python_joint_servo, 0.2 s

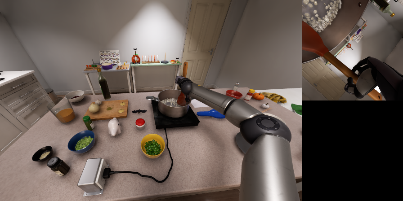R joints 118 41 57 70 -148 -32 2, 747 -297 1180, 67 -72 -18, 73 68 -1, 7, tips 12 25 90, 15 52 91, 5 38 53, -8 37 47. Torso joints 775. Base. Head -6 35. Camera 139 -11 1464, 81 -8 -58, -10 -99 0
arm.servo_j([2.057, 0.710, 1.001, 1.225, -2.579, -0.559, 0.028])
arm.gripper.move(0.007)
arm.move_thumb(0.012, 0.025, 0.090)
arm.move_index(0.015, 0.052, 0.091)
arm.move_middle(0.005, 0.038, 0.053)
arm.move_ring(-0.008, 0.037, 0.047)
torso.move(0.775)
base.move(0.000, 0.000, 0.000)
head.move(-0.100, 0.617)

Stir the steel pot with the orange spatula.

arm.servo_j([1.982, 0.559, 1.039, 1.041, -2.530, -0.540, 0.002])
arm.gripper.move(0.000)
arm.move_thumb(0.017, 0.047, 0.077)
arm.move_index(0.020, 0.029, 0.073)
torso.move(0.776)
